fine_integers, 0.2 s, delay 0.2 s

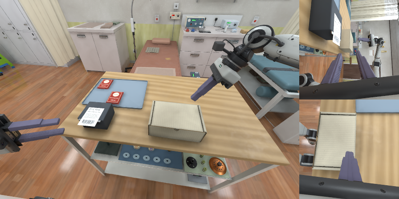R 541 -110 947, -5 45 -89, 100 -4 -8, 0. L 306 376 932, 48 -86 -15, 17 -8 98, 40. Base. Head 11 43. Camera 151 15 1269, 72 14 -68, 19 -98 0
54100,-10960,94702,-19939,-18745,-3992,0,30643,37564,93168,16532,5250,2976,3967,0,0,0,1886,7506

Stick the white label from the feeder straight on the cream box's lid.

53035,-10485,94769,-19303,-20147,-4258,0,32854,39347,89555,15705,6765,2774,3967,-11,-2,-1,1867,7506
